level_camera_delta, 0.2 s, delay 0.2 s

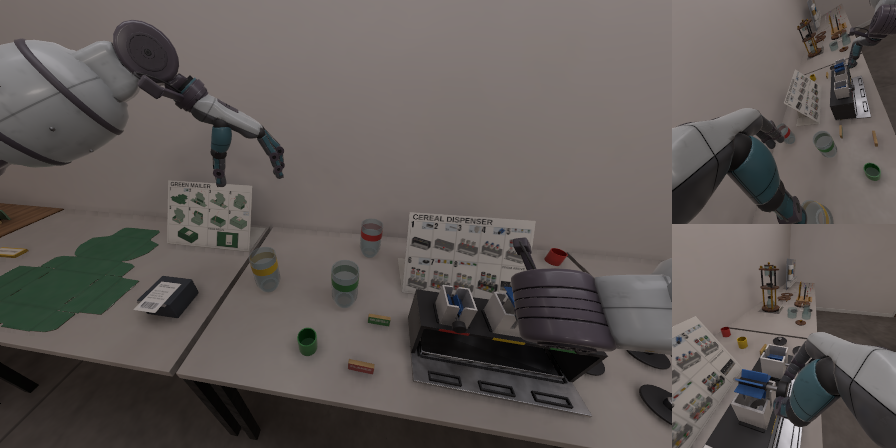R 412 421 275, 11 87 48, 98 -1 -19, 10, tips 22 37 152, 23 79 154, 9 56 78. L -202 199 505, -1 100 2, -90 0 -43, 110, tips 22 7 153, 30 -123 155, 6 -123 155. Base. Camera 684, 0 56 83, 100 0 0

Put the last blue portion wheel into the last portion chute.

R502507500502500500490t503521494i503480493m500500500 L500500500500500500499m500500500 B500500500
